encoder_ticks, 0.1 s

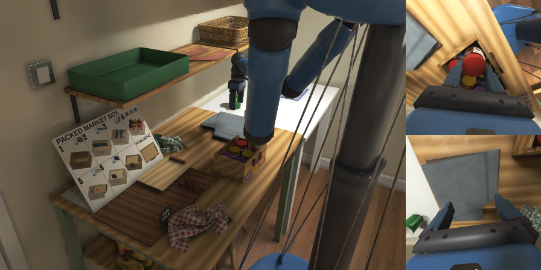R joints 7 26 78 0 -103 -26, 584 -281 177, 0 0 -100, -33 94 0, 94. L joints -52 15 88 0 -103 108, 356 -136 146, 0 0 -100, -83 56 0, 49. Torso joints 792. Base. Camera -367 870 815, 63 -61 -48, -69 -72 0
2132,2339,2930,2048,875,1747,94,1458,2218,3048,2049,878,3276,49,792,0,0,2048

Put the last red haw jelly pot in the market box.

2132,2339,2931,2048,875,1747,94,1459,2215,3023,2049,906,3275,39,792,0,0,2048
